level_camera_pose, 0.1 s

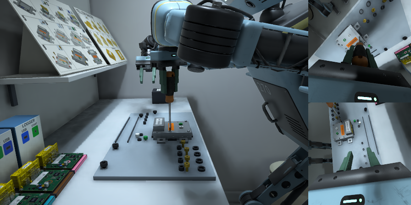R -34 125 963, -5 75 -66, -100 -1 7, 42. L 45 120 695, -1 100 1, -84 0 -54, 33. Base. Camera 308, -1 23 97, 100 4 0
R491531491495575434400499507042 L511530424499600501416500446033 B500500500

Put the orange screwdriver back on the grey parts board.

L511527424499600501419500442000
